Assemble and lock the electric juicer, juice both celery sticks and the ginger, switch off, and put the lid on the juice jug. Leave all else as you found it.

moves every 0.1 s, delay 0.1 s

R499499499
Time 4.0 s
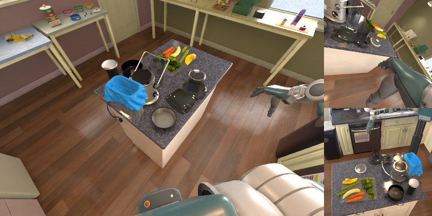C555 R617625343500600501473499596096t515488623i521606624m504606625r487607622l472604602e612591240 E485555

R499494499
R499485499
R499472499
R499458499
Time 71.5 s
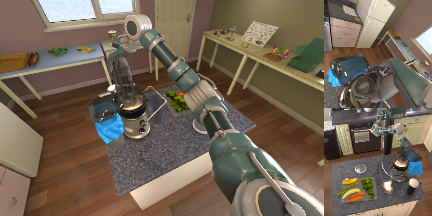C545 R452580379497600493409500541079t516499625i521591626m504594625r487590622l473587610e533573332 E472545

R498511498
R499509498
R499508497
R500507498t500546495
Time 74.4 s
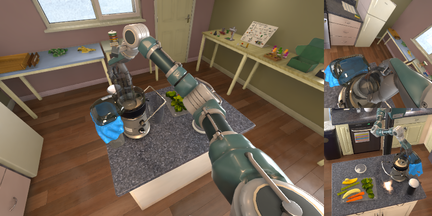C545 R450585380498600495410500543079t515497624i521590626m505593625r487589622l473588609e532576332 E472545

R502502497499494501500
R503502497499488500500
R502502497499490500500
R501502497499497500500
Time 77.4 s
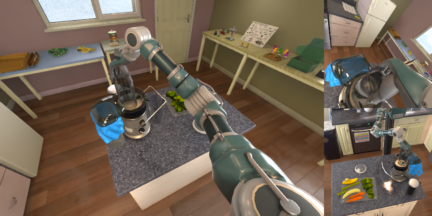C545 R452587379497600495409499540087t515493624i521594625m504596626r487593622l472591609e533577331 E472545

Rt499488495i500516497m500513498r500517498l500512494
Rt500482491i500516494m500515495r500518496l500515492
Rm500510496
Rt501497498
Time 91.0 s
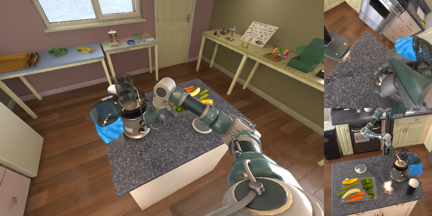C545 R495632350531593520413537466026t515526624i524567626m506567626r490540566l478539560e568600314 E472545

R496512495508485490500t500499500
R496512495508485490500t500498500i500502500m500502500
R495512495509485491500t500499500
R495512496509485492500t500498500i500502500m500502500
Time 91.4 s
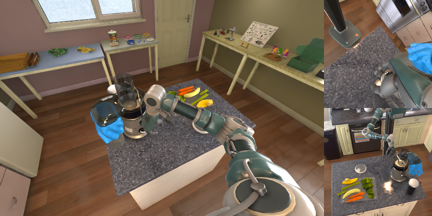C545 R494638349538584538429553454029t515525624i524569626m506569626r490540566l478539560e563600315 E472545

R495512496510485492500m500501500
R495512496510485492500t500498500i500502500m500501500
R494513496511486493500
R493513497511485494500t500498500m500502500
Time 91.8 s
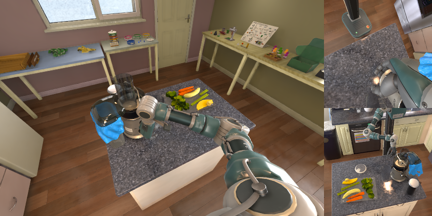C545 R492643349537573558447568449033t515523624i524571626m506571626r490540566l478539560e561601316 E472545

R493513497511485495500
R494512498511485495500t500498500i500501499
R494512498512485495500
R493512499512485496500i500502500m500501500
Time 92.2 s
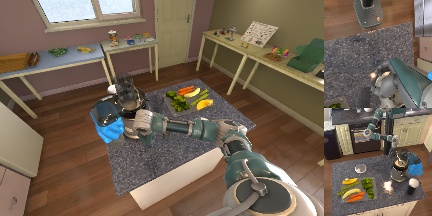C545 R489648350527559576464580451036t515521624i524572625m506572626r490540566l478539560e560602315 E472545

R492513500512485497500t501498500i500502500m500502499
R492512500512485498500i500502500
R492512500513485498500t500498500m500502500
R492511501513485499500i500502500
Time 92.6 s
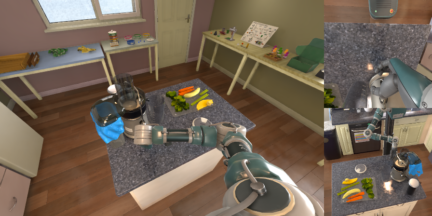C545 R485653351511543590478589460040t515519624i524574625m506574625r490540566l478539560e561604314 E472545

R492511502512486500500i500501500
R494507501508490500500
hold
hold
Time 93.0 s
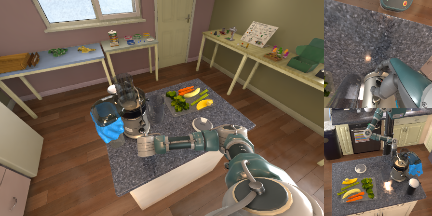C545 R481656352496529595484594470042t515519624i524575625m506575625r490540566l478539560e563605312 E472545

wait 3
R500499499
R500499500
hold
hold
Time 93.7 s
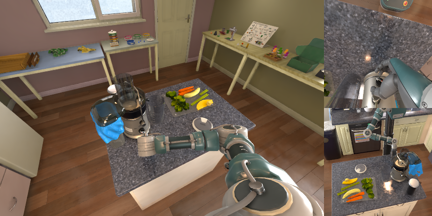C545 R482656352496530595484594470042t515519624i524575625m506575625r490540566l478539560e563605312 E472545

hold
R496504500505494501500t500499500i500501500m500501500
R492509502510488501500t500498500i500502500m500502500
R490513503513485501500
R489515504513485502500t500498500m500502500
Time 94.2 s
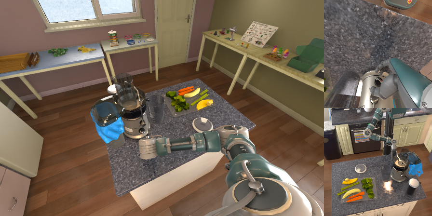C545 R480657353488523597486596475043t515518624i524576625m506576625r490540566l478539560e564605312 E472545

R490516504511486503500m500501500
R491516503509488503500
R495511501506493502500
hold
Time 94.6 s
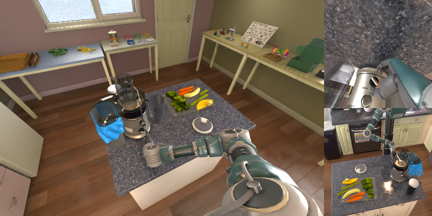C545 R475664355467505594486598489046t515516624i524577625m506578625r490540566l478539560e566608309 E472545

hold
hold
hold
R497499503
R493500507
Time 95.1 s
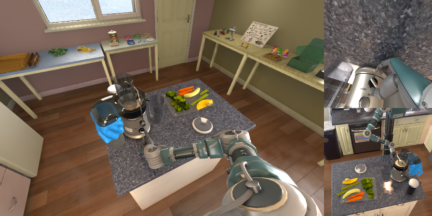C545 R475664356466504594485598490046t515516624i524577625m506578625r490540566l478539560e565608309 E472545

R490501511
R490502512
R491501511
R493501508
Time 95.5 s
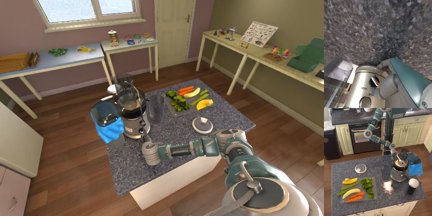C545 R471665360466504594485598490046t515516624i524577625m506578625r490540566l478539560e562608310 E472545

R496500505
R498499501
hold
hold
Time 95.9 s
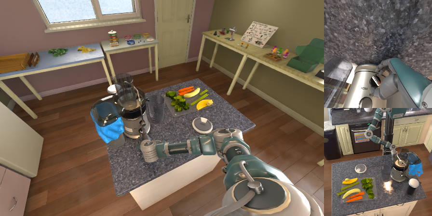C545 R470666362466505594485598490046t515516624i524577625m507577625r490540566l478539560e560608311 E472545

Rt500503500i500497500m500498500
Rt500505500i500495500m500495500
R499499501501500500500t500505500
R499499500t500505500i500495500m500495500
Rt500499500i500495500m500495500
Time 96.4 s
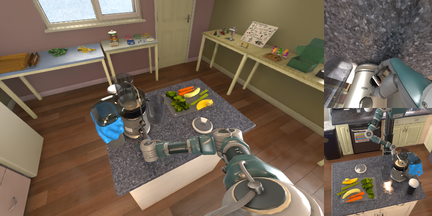C545 R469666363466505594486598490038t515520624i524573625m507573625r490540566l478539560e560608311 E472545

Ri500495500m500495500
Ri500495500m500495500
Ri500495500m500495500
Ri500495500m500495500
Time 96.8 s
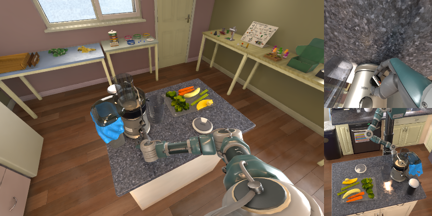C545 R469666363466504594485598490033t515519624i524567625m507567625r490540566l478539560e560608311 E472545

Ri500495500m500501500
Rt501507499i499498499m500497499l500500499
Rt501518496i498493497m499492496r500500497l501500498
Rt502522495i498491497m499490496l501500497
Ri498490497r500500497
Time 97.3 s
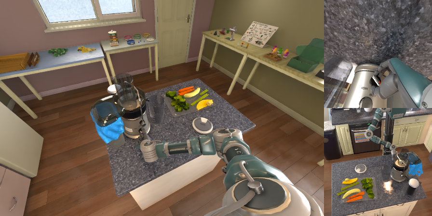C545 R470666363466504594486598490028t515521624i524564625m506565625r490540565l479539558e560608311 E472545

Ri499489497m500490497r500500497l501500497
Rt501519496r500500497
Rr500500497l501501498
Ri498490497r500500497l500500498
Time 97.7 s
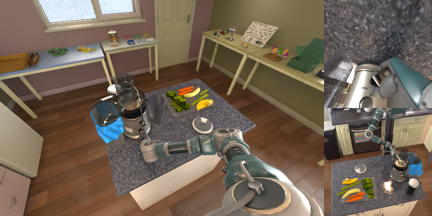C545 R469666363466504594486598490027t515522624i524563625m506565625r490540561l479539555e560608311 E472545

hold
Rm499490496r500501497l500500498
R499499499498500503500
R499499499495500508500
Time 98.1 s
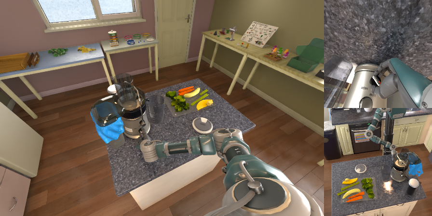C545 R469666363466504594485598490027t515522624i524563625m506565625r491540558l479539553e560608311 E472545

R500498499490500514500t501520495r499501499l500501499
R500498499486499519500
R500498499484500523500r500501499l500501499
R500499499484500524500t501522494i498489496m500488495r500502499l500501499
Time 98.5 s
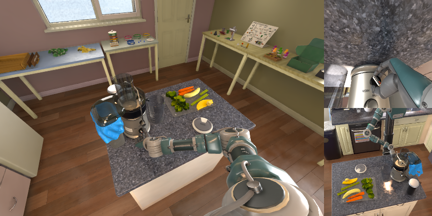C545 R469665363464513592460587472027t515522624i524563625m506565625r490541556l478541551e567606309 E472545

R500499500483500525500t502525493i498488496m500487495
R501499500483499525500t502528491i498487495m500486494l500501500
R501499500484500524500
R501500500485500522500
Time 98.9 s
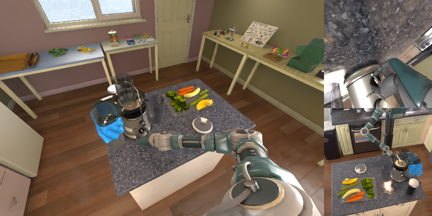C545 R469665363458520588436562455026t514522624i525563625m506565625r490543556l478542551e572604307 E472545

R501500500488500516500t503527492
R501501500493500510500
R500501500497500505500
hold
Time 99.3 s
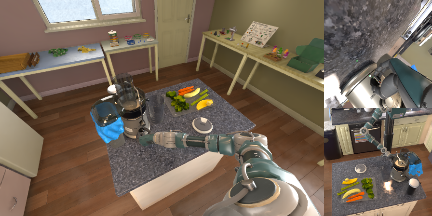C545 R469665363453524585425540448026t513522624i525562625m507565625r490543556l478542551e575605305 E472545

hold
Rt504521494i498491497m499488495
Rt501507499i499497499m500496499
Rt500499500i500501500m500501500
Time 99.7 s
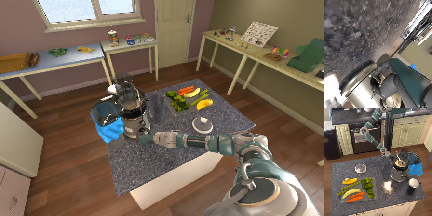C545 R469665363453524585424539447027t513522624i525562625m506565625r490543556l478542551e575605305 E472545

Rt500499500i500501500m500501500
Rt500499500i500501500m500502500
Rt500498500i500502500m500502500
Rt501495500i500507500m500507500r500499501l500499501
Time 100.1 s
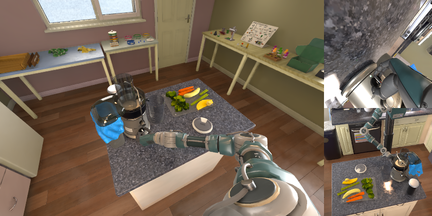C545 R469665363453524585424539448031t513520624i525564625m506568626r490543556l478542551e575605304 E472545

Rt501494500i499512500m500510499r500499502l500500503
Rt501498500i499509500m500507499r500498506l500499504
Rt501501500m500502500r500499504l501497504
Rr500497504l501498505
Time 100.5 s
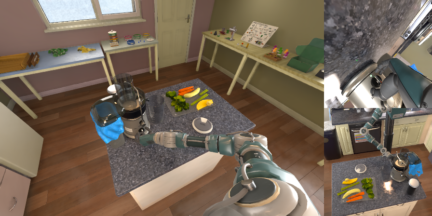C545 R469665363453524585424539448046t514516624i524575625m507577625r490541560l478541554e575605304 E472545

Rr500498503
Rr500499503
Rl500500502
hold
